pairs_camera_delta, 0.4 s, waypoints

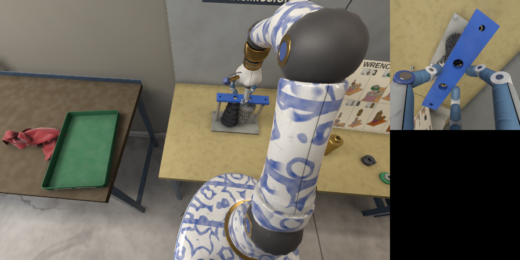R 186 -136 746, 1 51 86, 8 -86 51, 44, tips 0 -33 146, 25 15 146, -24 15 146. Base. Camera 1453, 0 -51 -86

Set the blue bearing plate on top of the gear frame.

position x=+0 y=+8 z=+12 rotation rx=-0.4 ry=-0.1 rz=+0.7 grip=-15 thumb thumb_x=+0 thumb_y=+10 thumb_z=-3 index index_x=-5 index_y=-8 index_z=-3 middle middle_x=+5 middle_y=-7 middle_z=-3 | base forward=+0 left=+0 turn_left=+0.0
